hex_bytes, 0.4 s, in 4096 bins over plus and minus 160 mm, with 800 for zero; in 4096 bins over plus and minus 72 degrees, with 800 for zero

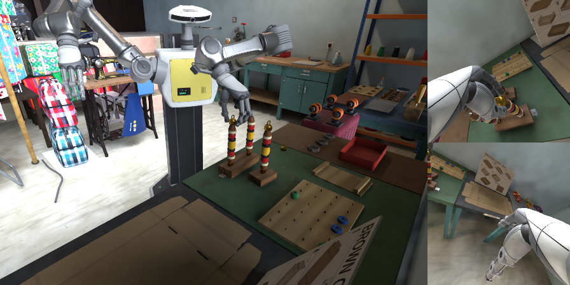R -446 228 835, 0 100 0, 35 0 -94, 104, tips 9 -10 133, 25 112 135, 7 113 135, -11 113 131. L 67 299 773, -1 100 0, -85 -1 53, 28, tips 15 -28 135, 26 -73 136, 7 -73 135, -11 -44 71. Base. Camera 1305, 1 44 90, 100 -1 0

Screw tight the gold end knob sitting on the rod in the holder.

80B7FD7FA8008008000008008008008008008008008008008008008007EF8038077FE7FB7F3BDE8057E58007F3819800800800800800800800800800800
